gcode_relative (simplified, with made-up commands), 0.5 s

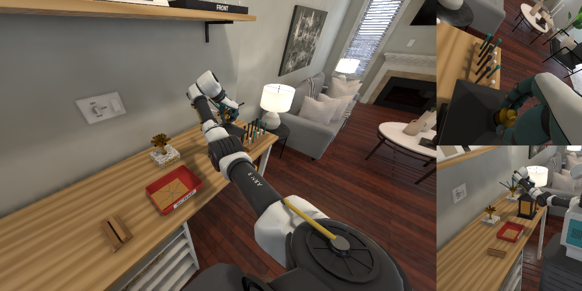R 566 -500 259, 0 0 -100, -23 -97 0, 22, tips 15 28 124, 24 65 125, 6 65 125, -10 43 56, -22 41 51. Base. Head -37 38. Camera 66 -56 625, 62 -47 -62, -61 -80 0

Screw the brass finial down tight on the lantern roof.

G91 G1 X0.3 Y0.2 Z0.4 A0.0 B0.0 C-9.1 S7.3
